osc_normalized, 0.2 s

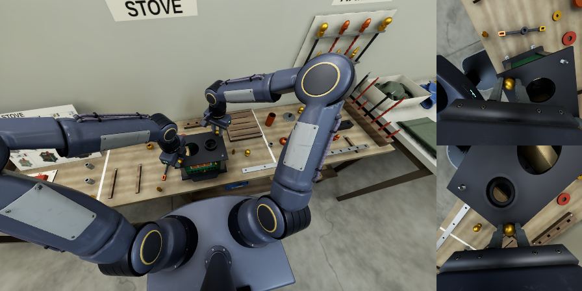R 460 -95 198, 0 0 -100, 67 74 0, 25. L 340 95 199, 0 0 -100, 89 -46 0, 25. Base. Camera 40 -14 757, 52 -11 -85, -20 -98 0

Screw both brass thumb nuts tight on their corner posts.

[0.000, 0.000, 0.000, -0.013, 0.003, -0.718, 0.69, 0.004, -0.001, -0.001, 0.000, 0.000, -0.720, 0.70, 0.000, 0.000, 0.000]
